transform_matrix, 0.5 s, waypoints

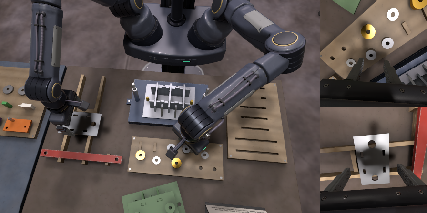R 518 -335 69, 0 0 -100, 100 0 0, 108. L 572 74 63, -1 0 -100, -67 -74 0, 46. Base. Camera 765 11 801, -40 -5 -91, -10 100 -2
right matrix: -0.004 1.000 0.001 0.518 1.000 0.004 0.003 -0.335 0.003 0.001 -1.000 0.069; gripper: 0.108
left matrix: 0.739 -0.674 -0.005 0.572 -0.674 -0.739 0.004 0.074 -0.007 0.000 -1.000 0.063; gripper: 0.046
base: 0.000 0.000 0.000

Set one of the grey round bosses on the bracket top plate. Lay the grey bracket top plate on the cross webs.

right matrix: -0.004 1.000 0.000 0.517 1.000 0.004 0.003 -0.335 0.003 0.000 -1.000 0.069
left matrix: 0.711 -0.703 -0.003 0.581 -0.703 -0.711 0.001 0.076 -0.003 0.001 -1.000 0.056
